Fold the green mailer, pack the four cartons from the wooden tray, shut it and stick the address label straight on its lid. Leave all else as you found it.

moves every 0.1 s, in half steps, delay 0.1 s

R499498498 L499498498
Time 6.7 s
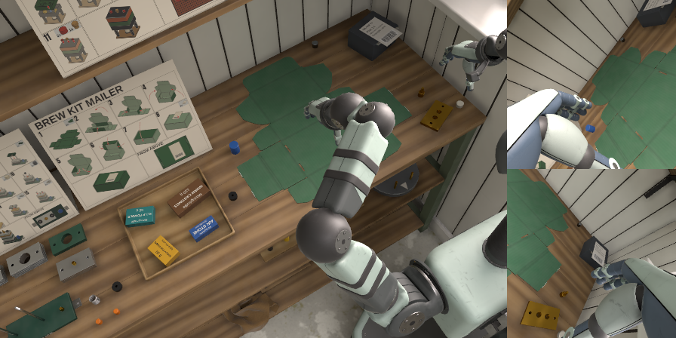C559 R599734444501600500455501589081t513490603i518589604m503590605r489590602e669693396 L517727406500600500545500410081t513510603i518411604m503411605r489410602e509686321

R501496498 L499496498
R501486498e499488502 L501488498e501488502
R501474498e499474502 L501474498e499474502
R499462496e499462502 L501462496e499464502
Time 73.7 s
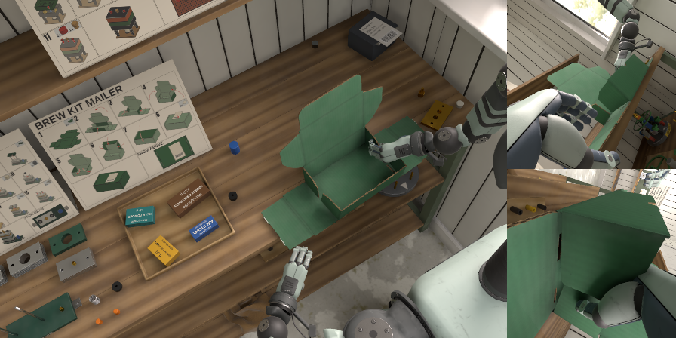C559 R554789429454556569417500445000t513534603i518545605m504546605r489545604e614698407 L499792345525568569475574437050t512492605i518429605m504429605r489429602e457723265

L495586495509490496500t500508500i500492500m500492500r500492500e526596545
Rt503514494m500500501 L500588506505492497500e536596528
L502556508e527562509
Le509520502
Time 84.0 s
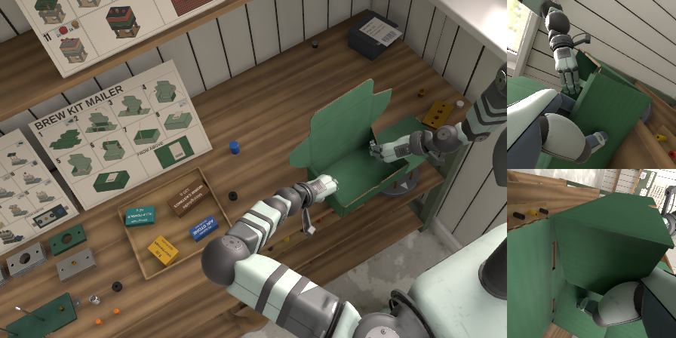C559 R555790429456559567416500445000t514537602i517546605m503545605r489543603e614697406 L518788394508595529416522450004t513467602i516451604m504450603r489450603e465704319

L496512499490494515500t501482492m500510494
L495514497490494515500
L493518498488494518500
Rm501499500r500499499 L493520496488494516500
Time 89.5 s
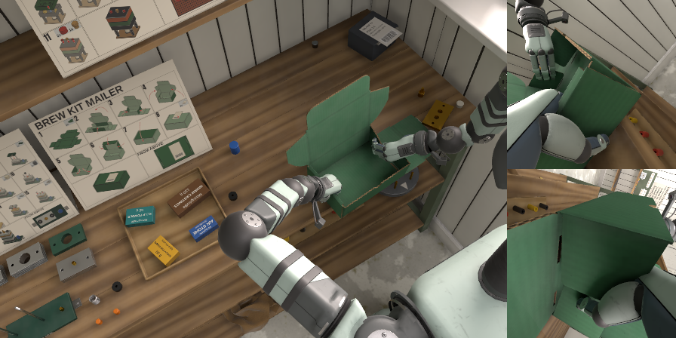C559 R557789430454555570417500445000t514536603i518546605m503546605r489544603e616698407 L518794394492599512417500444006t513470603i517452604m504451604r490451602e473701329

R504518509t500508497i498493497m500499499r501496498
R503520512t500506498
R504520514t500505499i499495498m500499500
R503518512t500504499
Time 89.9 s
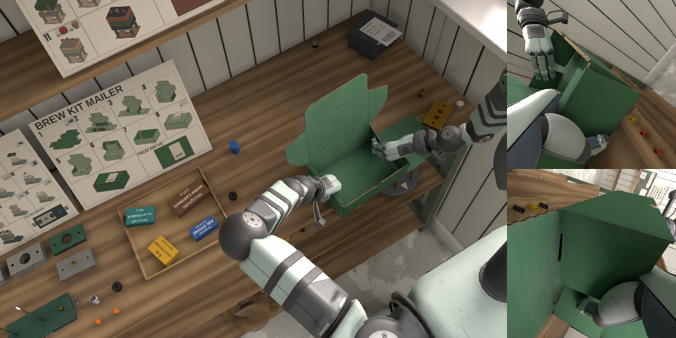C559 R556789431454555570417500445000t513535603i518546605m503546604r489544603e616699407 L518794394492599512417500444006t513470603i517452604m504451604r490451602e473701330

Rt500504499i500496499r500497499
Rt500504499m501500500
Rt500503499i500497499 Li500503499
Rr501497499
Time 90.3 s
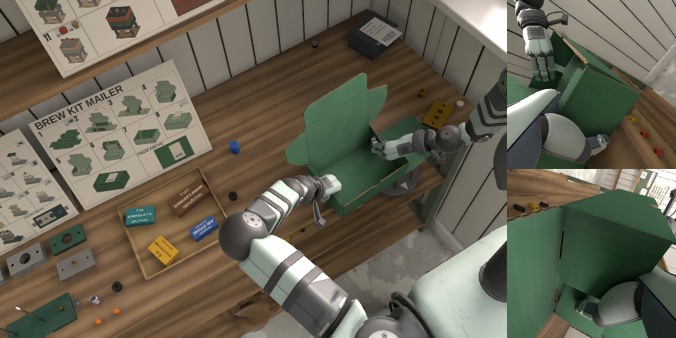C559 R556789431454555570416500445000t514534604i518546605m503546605r489544603e615699407 L518794394492599512417500444006t513470603i517452604m504451604r490451602e473701330

hold
hold
R505516505t500506498i500497499 L501506498
Rt501514495i499492497m500497499r501496498
R505516503505498503500t502523489i499487494m500495497r501495498
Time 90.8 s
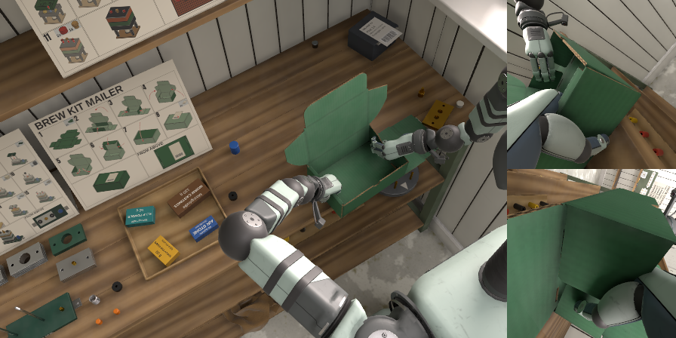C559 R556789432454555570416500445000t514533604i518545605m504546605r489543603e615699407 L518794394492599512417500444006t513470603i517452604m504451604r490451602e473701329

R507518502502498501500t502525487i499485493m500494497
R507518502500498500500
R506520500498498499500 Li500504499
R506520500498498501500r501494497
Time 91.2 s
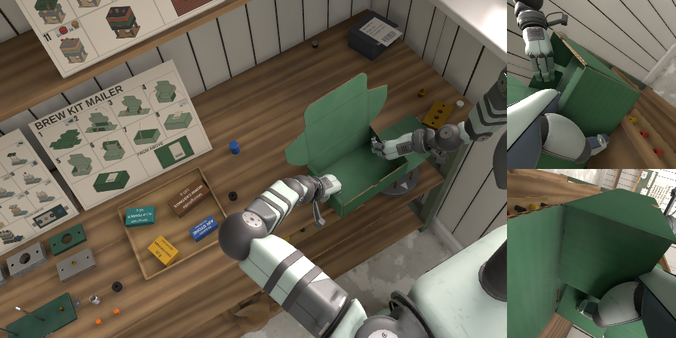C559 R556790432455557569416500445000t513535603i515545605m504545604r489544603e615698407 L518794394492599512417500444006t513470603i518452604m504451604r490451602e473701329

R508518500500498500500
R509518502
hold
R507518502502500501500
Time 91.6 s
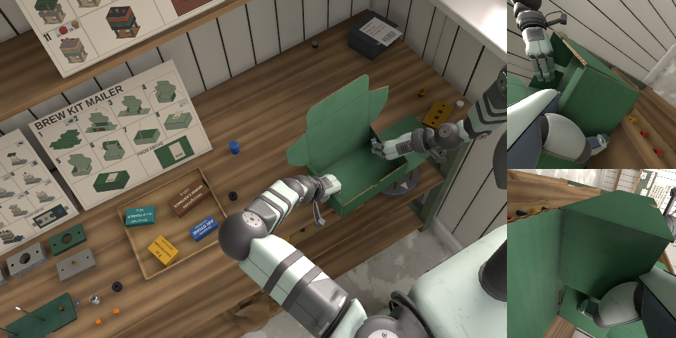C559 R556790431456559567417500445000t512535603i514545605m504545604r489543603e614698407 L518794394492599512417500444006t513470603i518452604m504451604r490451602e473701329

hold
hold
R507518502498498501500t505526486i502484492m500494497
R508518500495498497500t505527485i502483492
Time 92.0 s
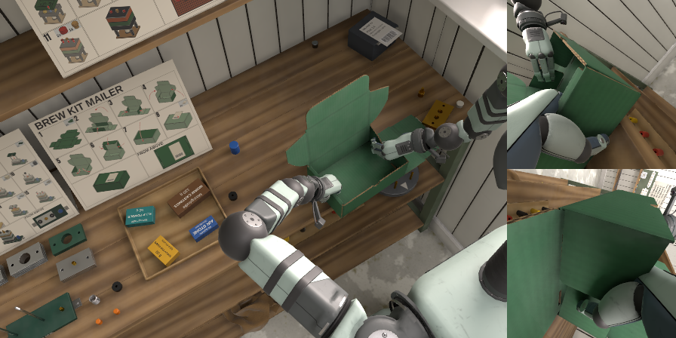C559 R556790431456560567416500445000t512535603i514545605m504545604r489543603e614697407 L518794394492599512417500444006t513470603i518452604m504451604r490451602e473701329

R508518500495500495500t505528484i501482491
R508518500493500496500
hold
hold
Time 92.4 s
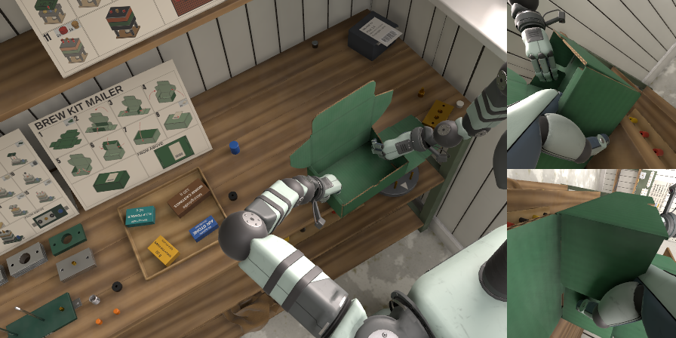C559 R557791431458564564416500445000t512535603i518545605m503544604r490543602e614696406 L518794394492599512417500444006t513470603i518452604m504451604r490451602e473701329

L503508497497500503500t503490497i499506498
L501510498493500506500t504482493i499510496m500503499r500502499
L501512498492500508500t504476489i499513494m500505498r500503499
L501514498492498508500
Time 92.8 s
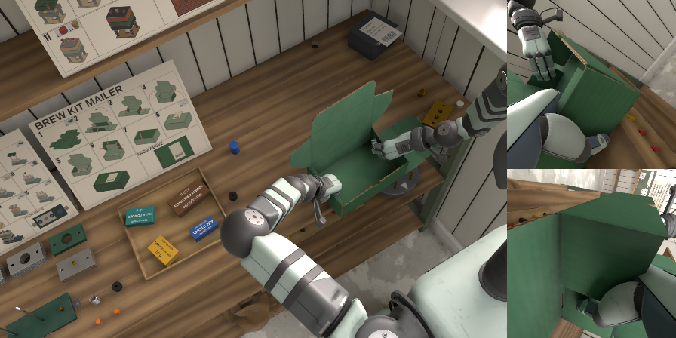C559 R557791431458564564416500445000t512535603i518545605m503544604r490543602e614696406 L518794394489599509417496444005t513469603i517452604m504451604r490452602e474700330

L501516496492498508500t504476489i500514494
L499516496492498510500
L499520496492498510500m500504499
L498522494492498508500
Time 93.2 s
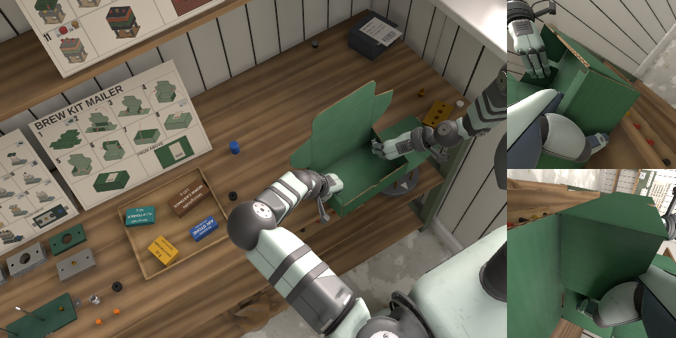C559 R557791431458564564416500445000t512535603i518545605m503544604r490543602e614696406 L518794394483598506418489443004t513469603i519453604m504452604r490452602e477698333

L497522495493500506500t502476489i498511496m500505498r500503499
hold
hold
L497522495
hold
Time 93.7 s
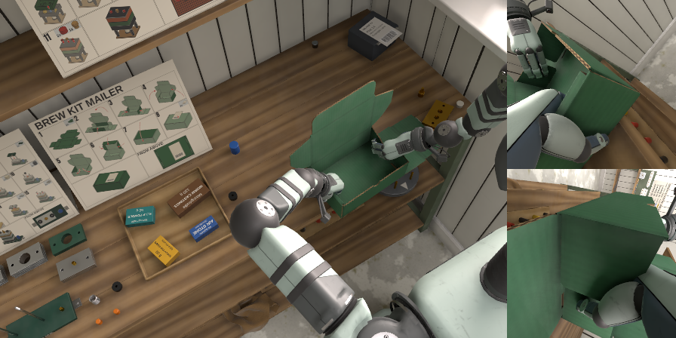C559 R557791431458564564416500445000t512535603i518545605m503544604r490543602e614696406 L518794394481598504418487444004t513469603i517453604m503452604r489452602e478698334

hold
L494520493499500496500t503477490
L494520493505500488500t503478490i500510496
L492520492506500484500t503479491
L491518490506502482500i500509496m500504498
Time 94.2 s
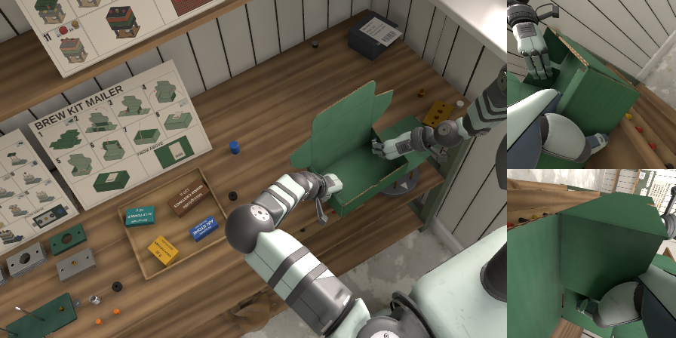C559 R557791431458564564416500445000t512535603i518545605m503544604r490543602e614696406 L518794394488599508417495444004t513469603i518453604m503452604r489452602e476699332

L491518490508502481500t503480491
L493518489508502481500t502481492r501503499
Rt505528484i499481490 L493516489508502481500t502482492m501505498
L491516490508504481500
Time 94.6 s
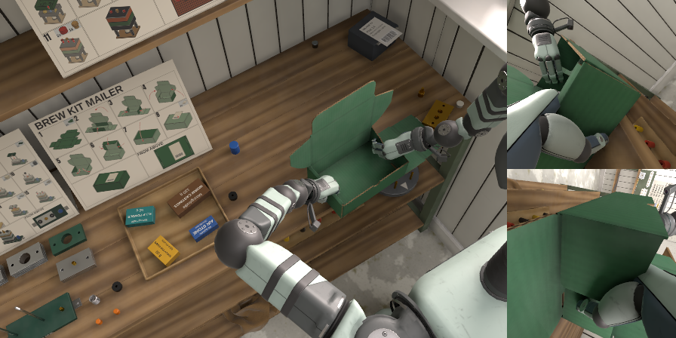C559 R557791431458564564416500445000t512535603i518545605m503544604r490543602e614696406 L518794394502599515417511445004t513469603i518453604m503452604r489452602e470704327

L491518490505502486500
Ri500482491 Li499508497e485528483
L491520490
L491520490503502495500
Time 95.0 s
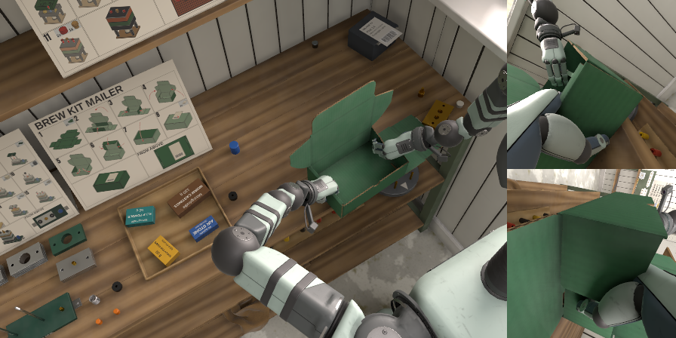C559 R557791431458564564416500445000t512535603i516544605m503544604r490544603e614696406 L518794394508598518417516446005t513470603i518453604m504453604r490452602e468707324

hold
hold
hold
L494520491
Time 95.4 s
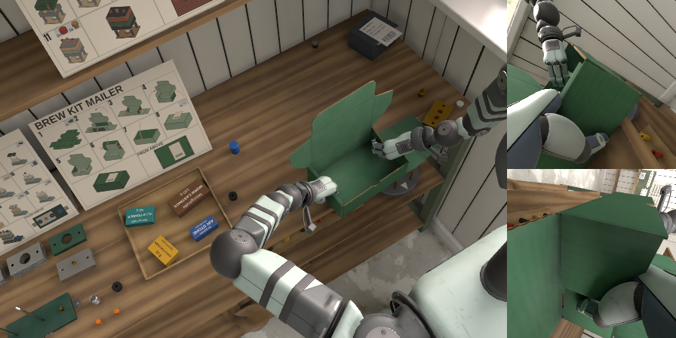C559 R557791431458564564416500445000t512535603i516545605m503544604r490543602e613696406 L518794394510598519417518447004t513469603i518452605m504451605r490451602e467708323

hold
L494522491498500499500
L492526492495500497500
L491530490495500497500
L489532490495500497500
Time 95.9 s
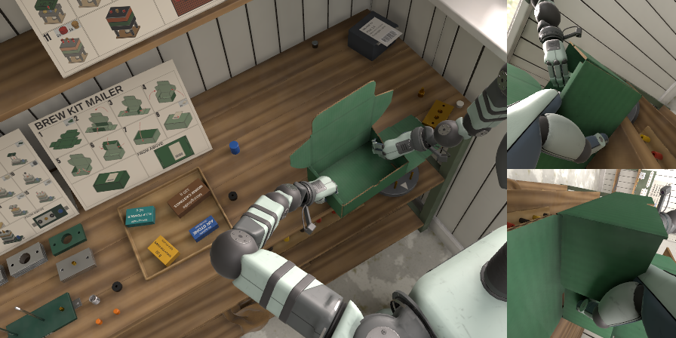C559 R557791431458564564416500445000t512535603i516545605m503544604r490543602e613696406 L518794394511598518417519447004t512469603i518452605m504452605r490451602e467708323

L489536490493500498500
L489538490493498498500
hold
hold
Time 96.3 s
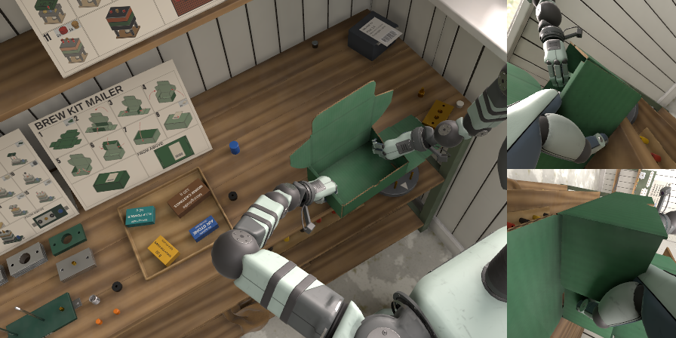C559 R557791431458564564416500445000t512535603i516544605m503544604r490543603e613696406 L518794394512598517418519447004t512469603i518452605m504452605r490451602e468708324

hold
L492534492494500500500t502487495i499507497m500503498r500502499
L495530495t502491497i499505498m500502499
L497526497494500500500t501493498i500503498m500501499
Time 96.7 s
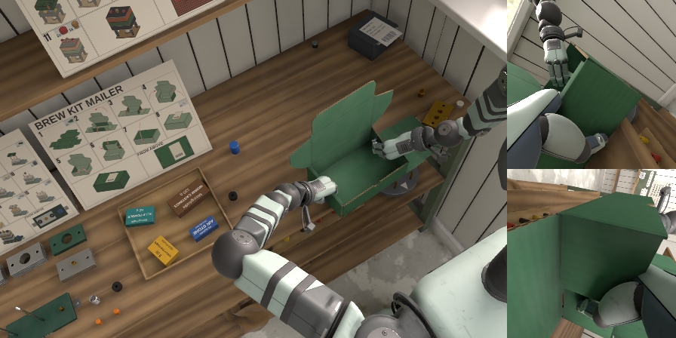C559 R557791431458564564416500445000t512535603i516545605m503544604r490543603e613696406 L518794394512598516417519447004t512469603i518452605m504451604r490451602e468708324

L502522499t501495499i500503499m500501500r500501500
L502526499494498502500t501496499i500502499
L502528501493498504500t501497499i500501500
L502532501493500504500m499500500
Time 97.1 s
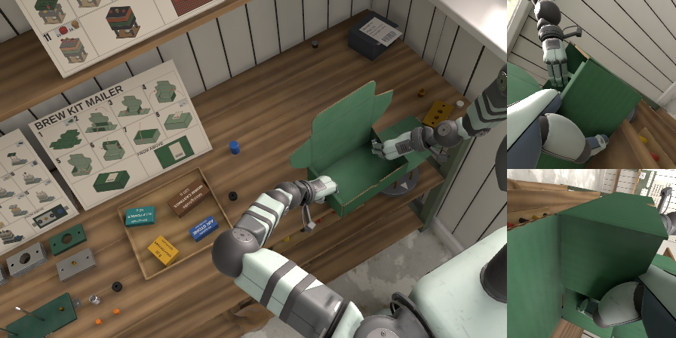C559 R557791431458564564416500445000t512535603i516545605m503544604r490543602e613696406 L518794394511598515418518446006t512470603i517452604m504451605r489451602e468708325

L504534501493500504500t501497500
Lt501497500
L502532499m501500500
Lt501496499i500499500
